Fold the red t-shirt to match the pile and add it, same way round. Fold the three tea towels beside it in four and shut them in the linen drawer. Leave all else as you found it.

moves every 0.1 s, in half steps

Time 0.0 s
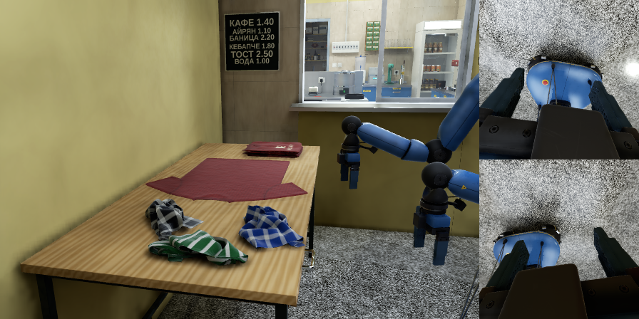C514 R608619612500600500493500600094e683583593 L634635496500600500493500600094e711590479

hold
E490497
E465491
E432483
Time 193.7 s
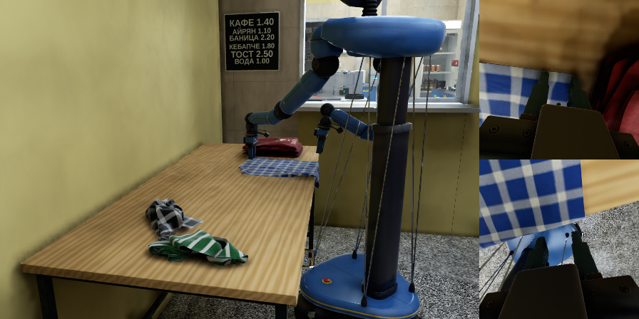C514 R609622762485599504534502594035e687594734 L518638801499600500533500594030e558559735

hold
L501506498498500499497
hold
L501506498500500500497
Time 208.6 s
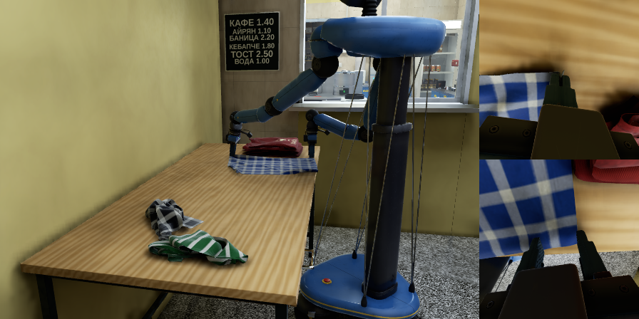C514 R603634788500600500510500600048e668593745 L489633800487598516529488595002e546554731

hold
hold
R499508504500502500500
R500516507499504502500
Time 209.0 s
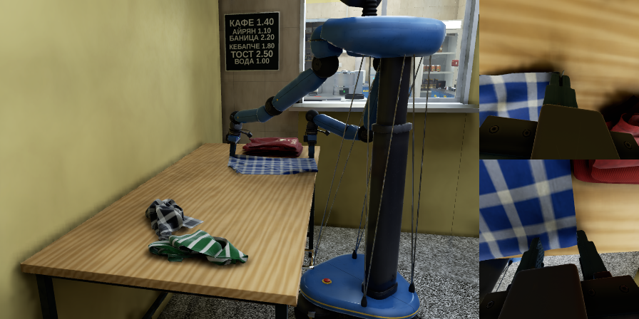C514 R603635789500600500511500599048e668593745 L489633800487598516529488595002e546554731

R499516504499506502500
R500514503
R502514501500502500500
R501512498
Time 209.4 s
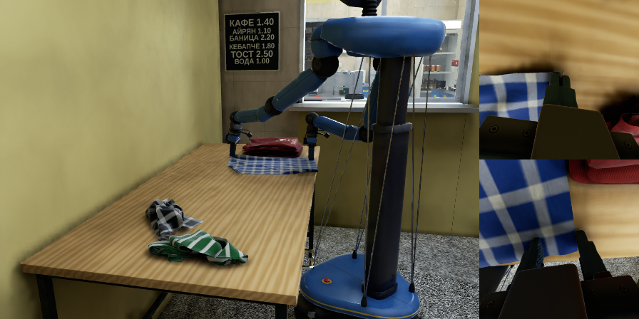C514 R603638789499600499513501599048e668593745 L489633800487598516529488595002e546554731

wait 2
R500504500
hold
R500504500498500499497
hold
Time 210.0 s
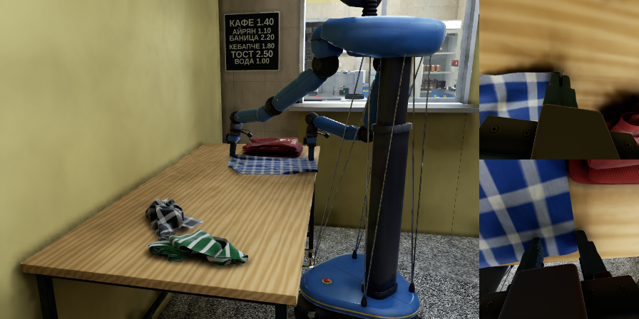C514 R603638789500600499514501599048e668593745 L489633800487598516529488595002e546554731

R500504500500500500500
hold
R501504498500500500497
hold
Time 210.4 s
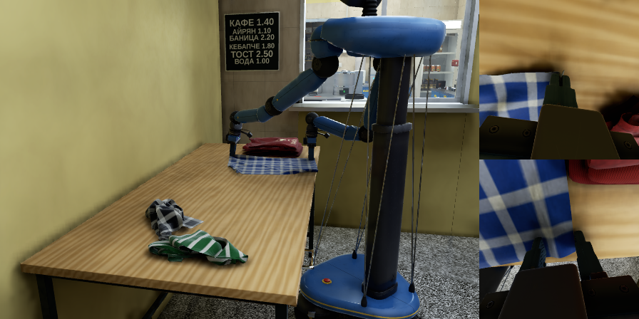C514 R603638789500600500514500599042e668593745 L489633800487598516529488595002e546554731

R501504498500500500497
hold
R500504500498500499497
hold
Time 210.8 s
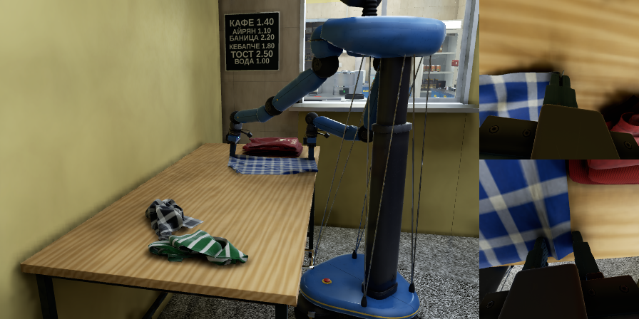C514 R603638789500600499514501599037e668593745 L489633800487598516529488595002e546554731

R500504500500500500497
hold
R501504498500500500497
hold
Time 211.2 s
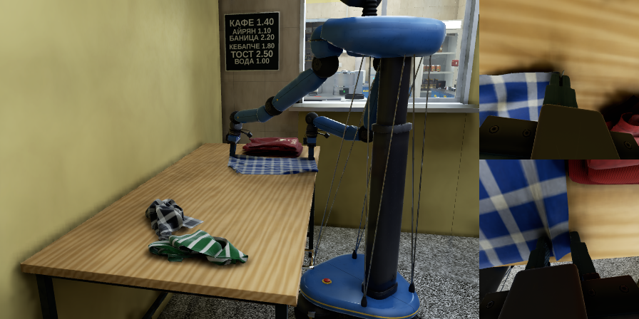C514 R603638789500600500514500599031e668593745 L489633800487598516529488595002e546554731

R501504498500498500497
hold
R501504498500500500497
hold
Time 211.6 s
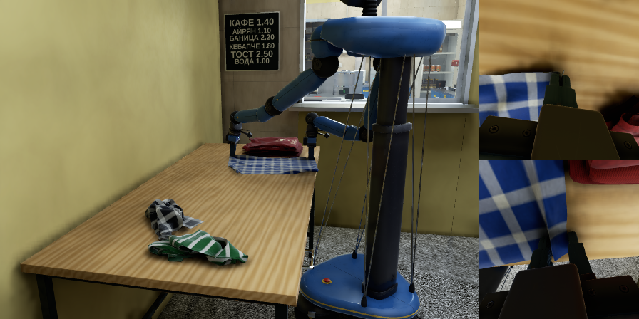C514 R603638789500600500514500599026e668593745 L489633800487598516529488595002e546554731

R500504500500500500497
hold
R502504501500500500497
hold
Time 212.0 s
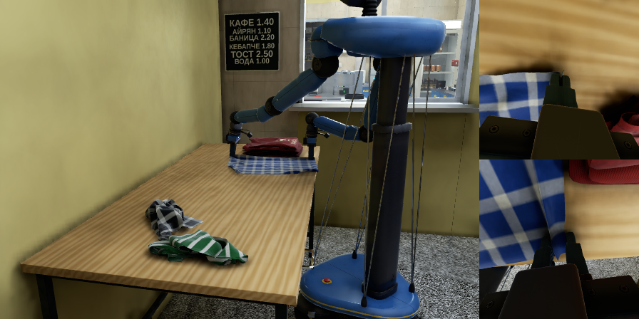C514 R603638789500600500514500599020e668593745 L489633800487598516529488595002e546554731

R500504500500500500497
hold
R501504498500500500497
hold
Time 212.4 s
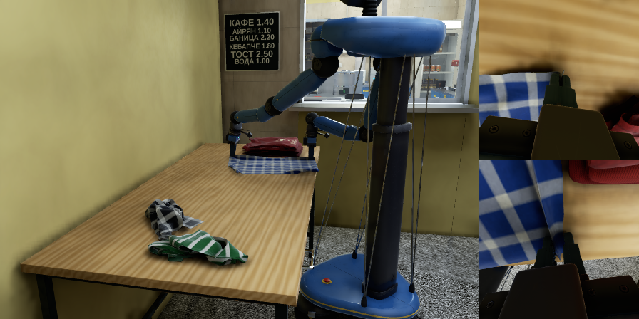C514 R603638789500600500514500599015e668593745 L489633800487598516529488595002e546554731

R500504500500500500497
hold
R503504500500500500497
hold
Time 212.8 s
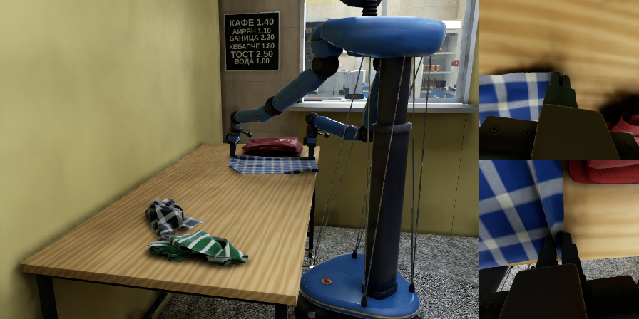C514 R603638789499600500514500599012e668593745 L489633800487598516529488595002e546554731

R500504500498500499497
hold
R502504501500500500497
hold
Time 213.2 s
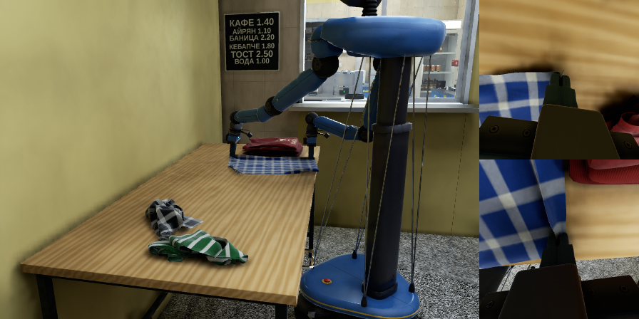C514 R603638789500600499514501599004e668593745 L489633800487598516529488595002e546554731

hold
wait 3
R499494494502500501497 L498498499
R496482485502502504500 L498494496498498499500
R490464470504506505500 L497486490497498498500
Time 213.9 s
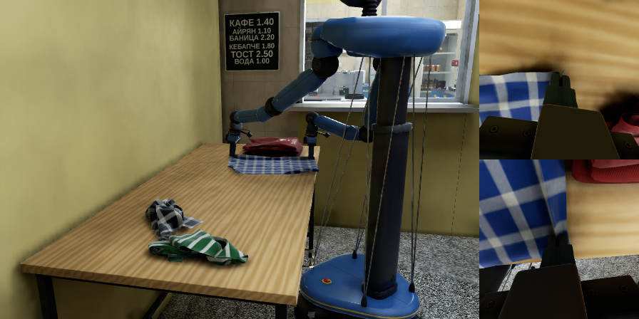C514 R603636788498600500515500599003e669594744 L489632799487598516529489595002e546554731

R488448456505508506500 L495476486497498498500
R487442448504506511500 L493468480497496498500
R485442444502504517500 L493462475
R483444442501504518500 L492454474500498500500
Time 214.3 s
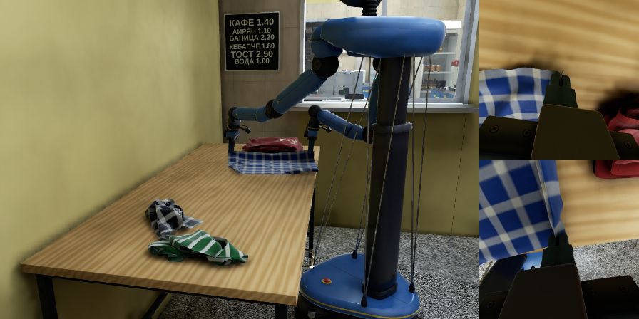C514 R600624777490599504519498598002e672594741 L488626795488598513527490596002e546558728

R484446441501504518500 L491450471500496500500
R484450441502504517500 L490446470
R483456442502504517500 L490448470
R488468456500502513500 L491458476497498500500
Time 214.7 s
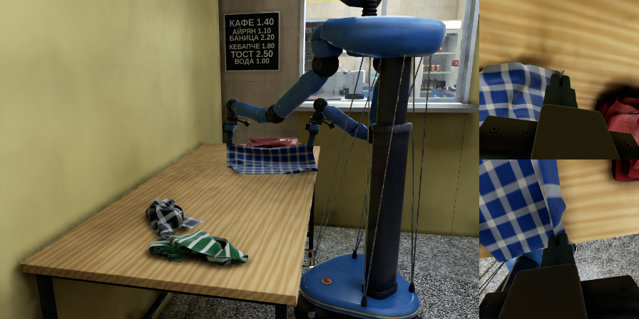C514 R596613764477597507523498597002e676594738 L486614789488598513525490596002e547563723

R493480472501502508500 L495472484
R497492488 L498486493
hold
R500500500
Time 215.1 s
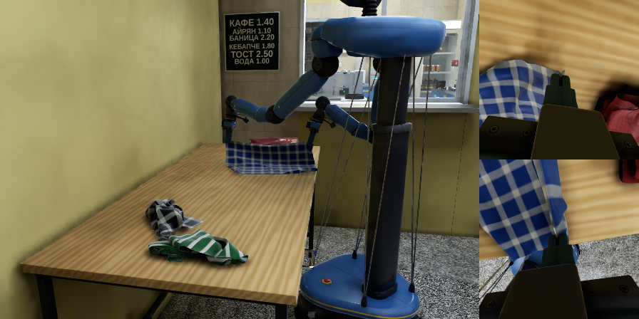C514 R595611760473596508524499597002e677595737 L485610787488599512524491597002e547563722

hold
hold
hold
R500496500 L500496500
R500486500e500486500 L500486500e501488498
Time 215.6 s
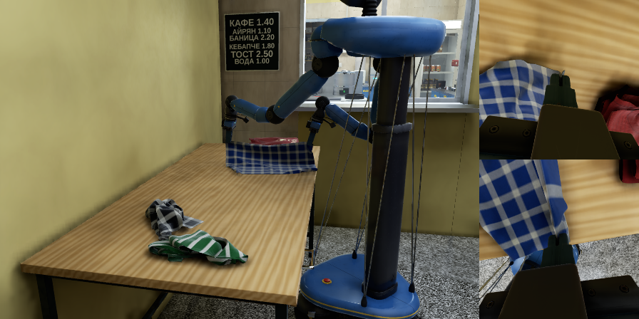C514 R595610760473596508524499597002e677595737 L485610787488599512524491597002e547563722

R500472500e503470500 L500472500e501472498
R500462500e503460500 L500462500e501462498
R501454498e497460500 L501454498e500460500
R500450500e494460501 L501450498e500460500
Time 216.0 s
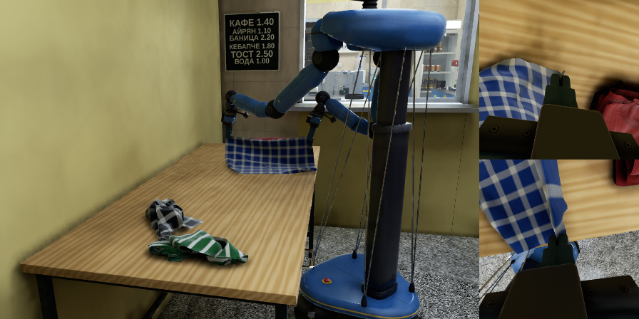C514 R595602760473596508524499597002e676587738 L485602787488598512524491597002e547555722

R500454500e497460500 L500454500e500460500
R500460500e500460500 L500460500e500462500
R500462500e503460500 L500460500e501462498
R500460500e500460500 L500460500e501460498
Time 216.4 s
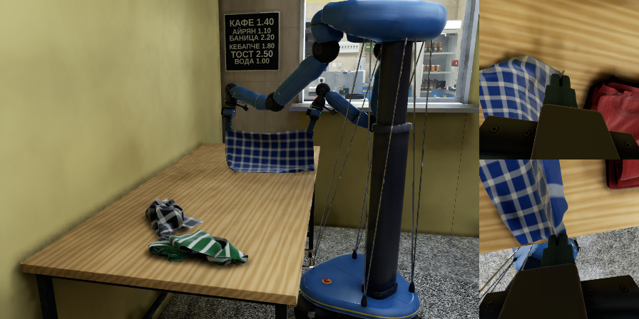C514 R595593760473596508524499597002e676578738 L485593787488599512524491597002e547546722

R503458500e500460500 L500458500e500460500
R501462498e503460500 L500462500e501462498
R500460500e500460500 L500460500e501462498
R500460500e500460500 L500460500e501462498
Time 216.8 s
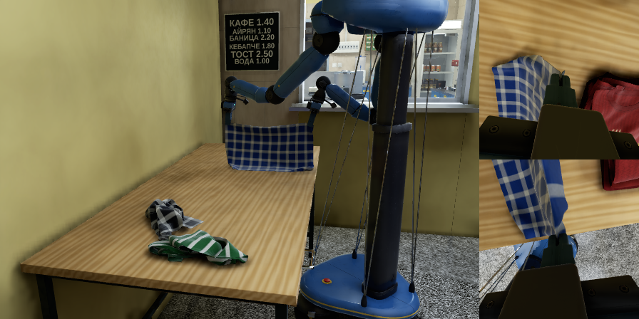C514 R595584760473596508524499597002e676569738 L485584787488598512524491597002e547537722

R500462500e503460500 L500462500e501462498
R500462500e503460500 L500460500e501462498
R500462500e503460500 L501460498e501462498
R500462500e503460500 L500462500e501462498
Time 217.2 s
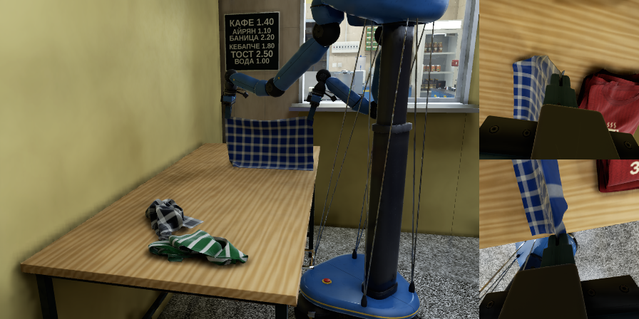C514 R595575760473596508524499597002e676560738 L485575787488598512524491597002e547529722

R501468498e506460499 L500470500e501462498
R500480500e507470498 L500480500e501472498
R500492500e504486498
hold
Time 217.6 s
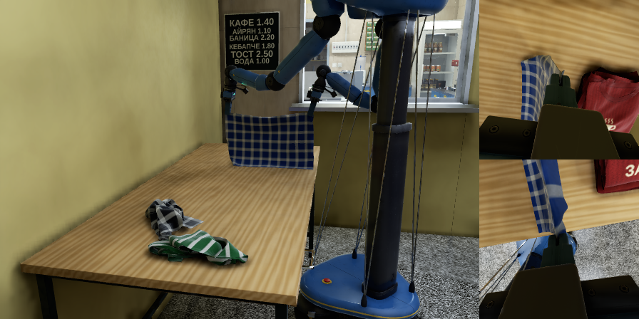C514 R595571760473596508524499597002e677554737 L485571787488599512524491597002e547522722

L500498500
hold
hold
hold
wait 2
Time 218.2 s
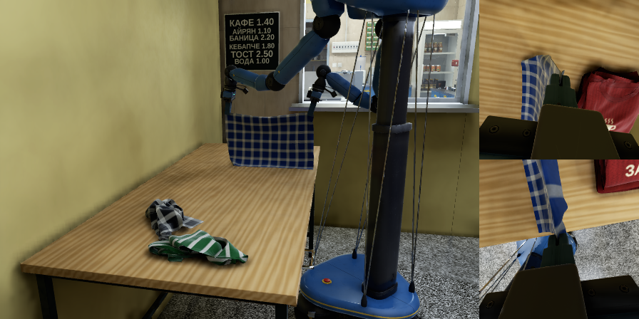C514 R595571760473596508524499597002e677554737 L485571787488599512524491597002e547523722

R499490492498500503500 L498490493503500502500
R498480483498500506500 L498480483504500505500
R494468468498498509500 L495468466505498506500
R490456453496498512500 L489456454506498509500
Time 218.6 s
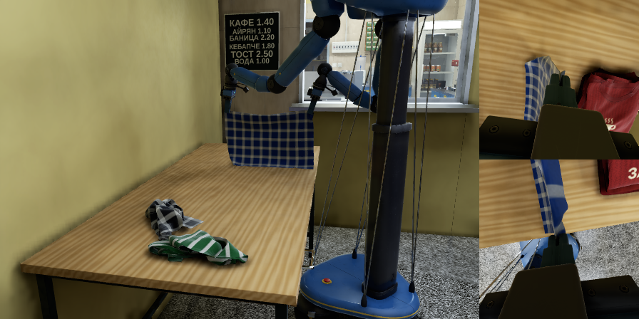C514 R594567757469595507523501597002e677554737 L484567783484598515524489596002e548526719

R489452444495500514500 L488452446507500510500
R487454443495500516500 L489454442508500513500
R487458440495498516500 L487458440508500513500
R485460439494498515500 L485462439506500512500
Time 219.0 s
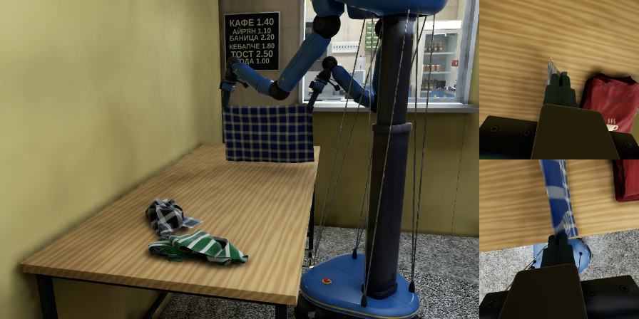C514 R591557744459591504522506597002e677554737 L481556771475595521525486596002e551533710

R485464436490498513500 L485466436503498510500
R483468435488496509500 L485468436501498508500
R483472435490496507500 L483472435500500507500
R486478442491498508500 L484476438500500507500
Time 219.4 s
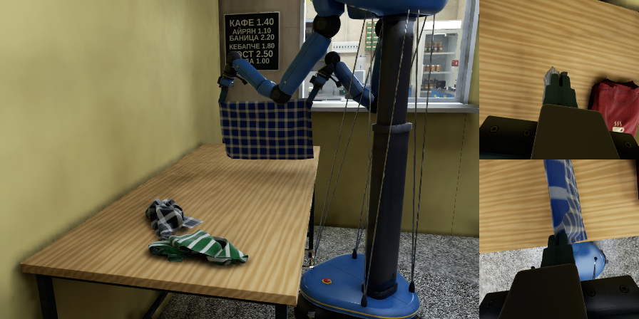C514 R588549730452588497520515597002e673554736 L478549756469592522526486595002e551537703

R493486465 L489482454500498507500
L494490471
L498496486
hold
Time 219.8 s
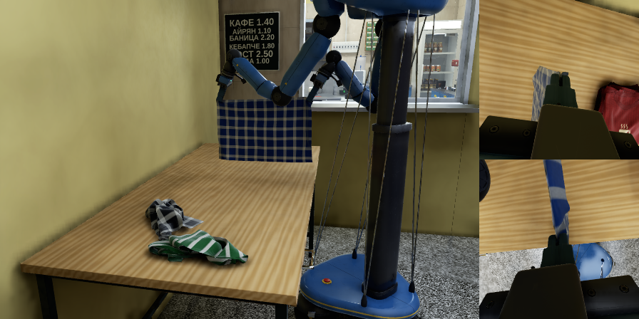C514 R587548725450586495519517597002e672554735 L476547749466591522526487596002e551538700

hold
R500500500
hold
hold
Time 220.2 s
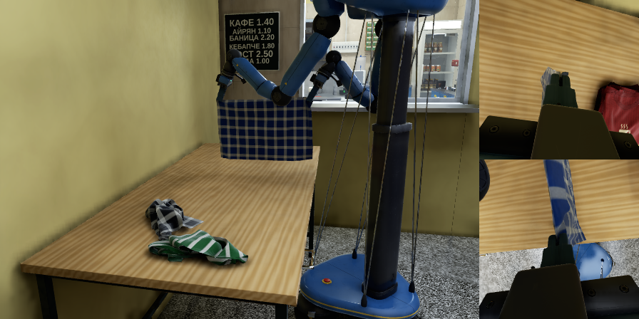C514 R587548726450586495519517597002e672554735 L476547749466591522526487596002e551538700

hold
R503498500 L500498500
L500498500
hold
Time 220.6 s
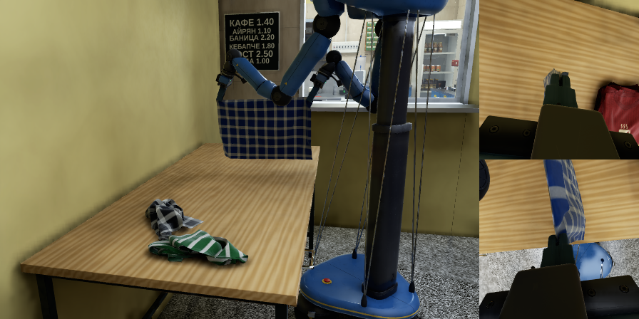C514 R587548726450586495519517597002e672554735 L476547749466591522526487596002e551538700

hold
hold
hold
hold
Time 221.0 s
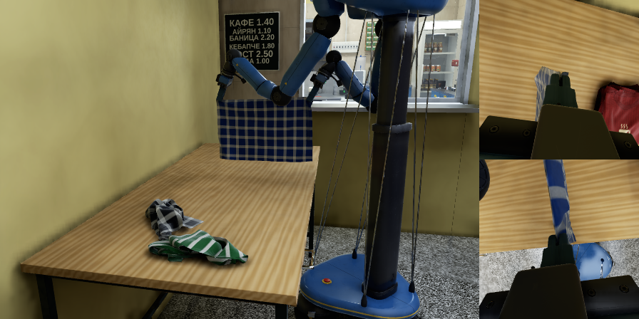C514 R587548726450586495519517597002e672554735 L476547749466591522526487596002e551538700

hold
hold
hold
hold
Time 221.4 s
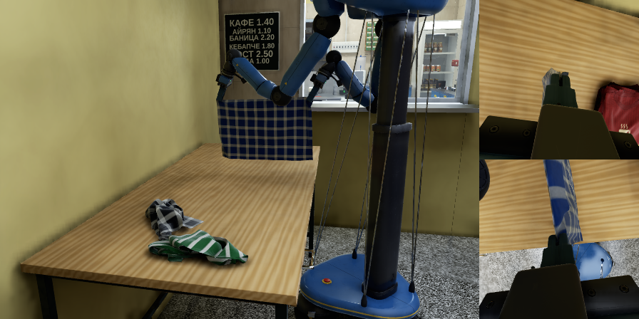C514 R587548726450586495519517597002e672554735 L476547749466591522526487596002e551538700

hold
hold
hold
hold
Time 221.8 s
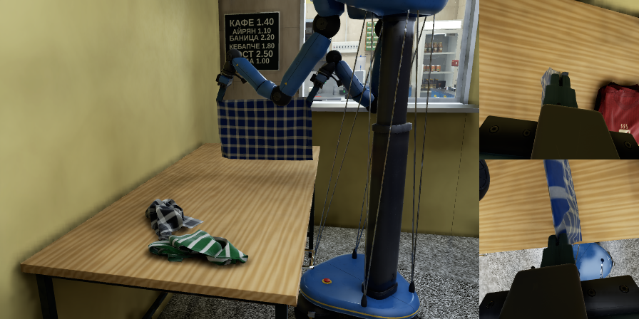C514 R587548726450586495519517597002e672554735 L476547749466591522526487596002e551538700

R500504500498500499500 L500504503
R500510500500500497500 L501510506
R501520506501500496500 L502522514500500497500
R503528510502500494500 L504532521501500496500
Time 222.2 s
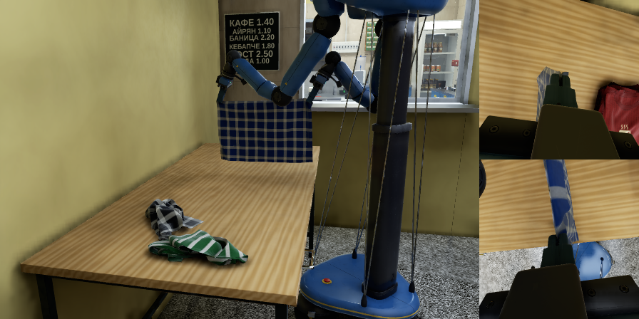C514 R587550726451587495519517597002e673554735 L476550750467592522526487596002e552539701

R504534515503500492500 L507538528501502496500
R504540521503500492500 L507544530499502494500
R507546528503500492500 L508546536499500494500
R510550537504502491500 L509548539499500494500
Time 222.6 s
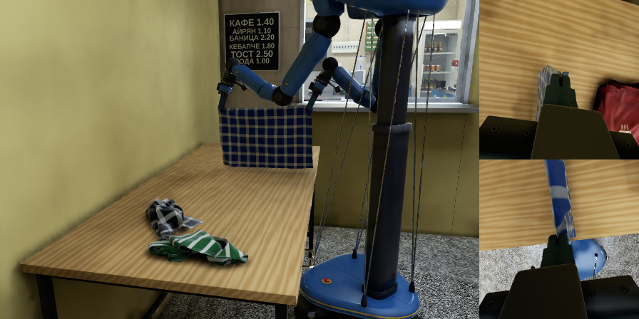C514 R588559731457590497520513597002e677554736 L477559757471593521526486596002e553539702

R511550543504502491500 L509548542499500494500
R513550547506500489500 L511548546499500494500
R513548550506500489500 L514550548499500494500
R512550551506502489500 L515550551499500494500
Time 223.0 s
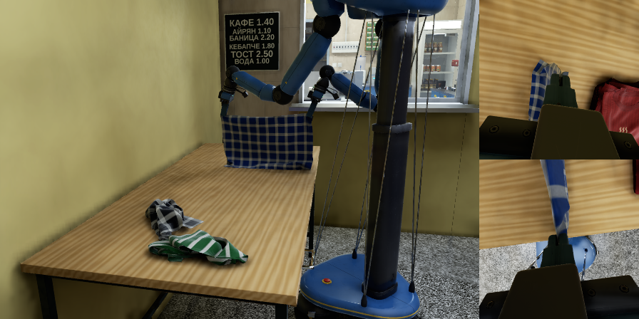C514 R590571741464593500521508597002e681554736 L480571767475595520525486596002e553537706

R512550554507502488500 L512548554499500494500
R514548555507502488500 L512548554499502494500
R513548552504502488500 L512548554
R513548552503500490500 L515548554504500498500
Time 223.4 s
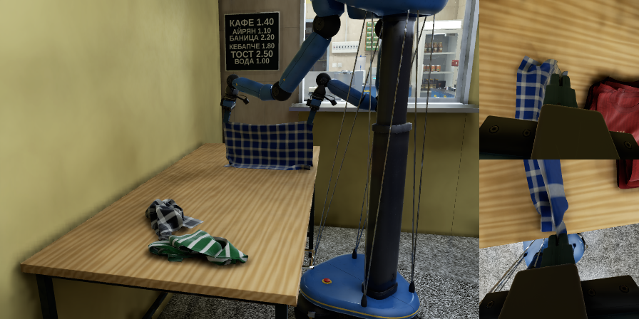C514 R593582753473596504523503597002e682554736 L483582779479596519525486596002e552533713

R513548552501500488500 L513546552507500500500
R513548552501500488500 L513548552506500502500
R512548554501500488500 L512546554506500502500
R513548552500500487500 L513546552508500503500
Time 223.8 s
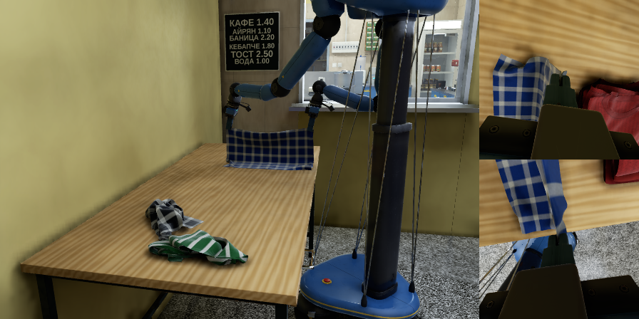C514 R596593765482598504523500597002e680554737 L486593791479595523525482595002e552529719

R513546550501502488500 L512546551508500503500
R510542547501502488500 L511542548506502502500
R508530536 L508530536504500501500
R506518522501500496500 L504518521
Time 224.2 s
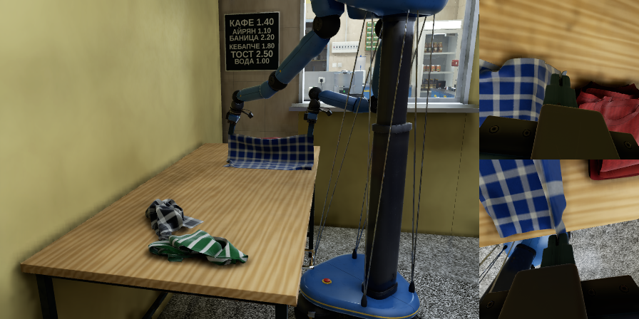C514 R598602775490599503523499597002e676554739 L488602802477593527526479594002e549521727

R504508508 L501506508502500501500
L502500501
R501498498
hold
